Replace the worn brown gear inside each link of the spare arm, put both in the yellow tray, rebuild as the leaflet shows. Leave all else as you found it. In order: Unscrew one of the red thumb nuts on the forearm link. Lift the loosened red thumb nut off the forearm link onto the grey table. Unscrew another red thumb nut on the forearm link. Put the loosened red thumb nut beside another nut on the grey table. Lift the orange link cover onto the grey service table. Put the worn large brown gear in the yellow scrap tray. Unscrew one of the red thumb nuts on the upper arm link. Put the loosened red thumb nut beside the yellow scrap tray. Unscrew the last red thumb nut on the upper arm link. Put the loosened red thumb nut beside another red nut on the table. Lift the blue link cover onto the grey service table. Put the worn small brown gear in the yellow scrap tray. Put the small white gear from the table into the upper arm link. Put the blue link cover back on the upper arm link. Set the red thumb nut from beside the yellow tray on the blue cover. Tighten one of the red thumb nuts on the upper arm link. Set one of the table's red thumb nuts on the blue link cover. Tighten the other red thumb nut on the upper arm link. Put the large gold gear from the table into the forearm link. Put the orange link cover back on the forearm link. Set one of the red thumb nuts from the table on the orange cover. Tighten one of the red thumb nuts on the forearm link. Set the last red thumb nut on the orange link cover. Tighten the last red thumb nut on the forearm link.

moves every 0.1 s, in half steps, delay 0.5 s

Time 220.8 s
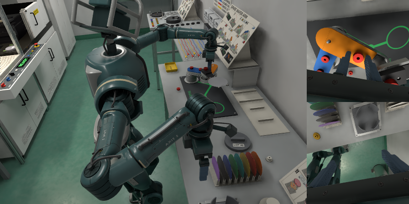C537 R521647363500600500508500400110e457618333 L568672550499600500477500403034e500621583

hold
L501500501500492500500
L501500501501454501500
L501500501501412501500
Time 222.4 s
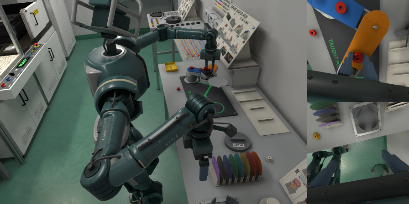C537 R521647363500600500508500400110e457618333 L568672550500600500599500483023e500621583

L497500503500386503500
L499500501500388503500e500494500
L499500501500390503500
L499500501500388503500
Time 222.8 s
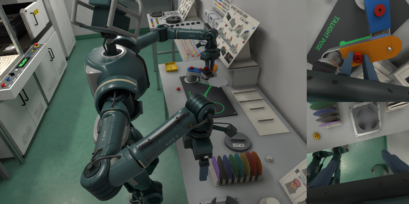C537 R521647363500600500508500400110e457618333 L568672550500600500580500561023e500622583

L499500501500388503500
L499500501500390503500
L499500501499388501500
L499500501499388501500
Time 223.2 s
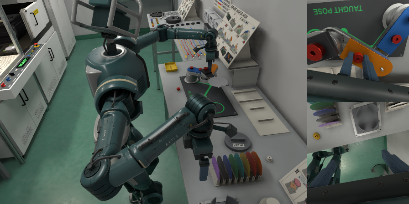C537 R521647363500600500508500400110e457618333 L568672550501600500510500600023e500622583

L499500501499390501500
L499500501499390501500
L499500501500388503500
L499500501500388503500e500496500
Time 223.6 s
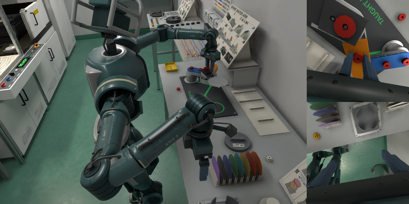C537 R521647363500600500508500400110e457618333 L568672550500600500434500575023e500622583

L500500500500388503500
L500500500500396503510
L500500500500434503508
hold
